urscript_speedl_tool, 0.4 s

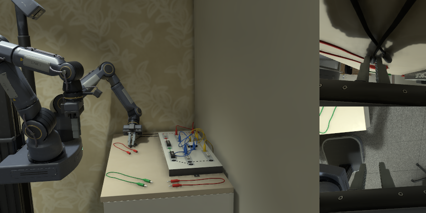R -309 305 1062, 0 100 0, 8 0 -100, 25. L -182 555 1675, -6 65 -76, 100 0 -8, 11. Base. Camera 1371, -1 20 98, 100 3 0

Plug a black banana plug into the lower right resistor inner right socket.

speedl(in_tool([0.000, 0.000, 0.000, 0.00, 0.00, 0.00]), a=5) # right
rq_move(197) # right
speedl(in_tool([-0.062, 0.008, -0.053, 0.04, 0.15, 0.45]), a=5) # left
rq_move(255) # left
set_base([0.000, 0.000, 0.000])
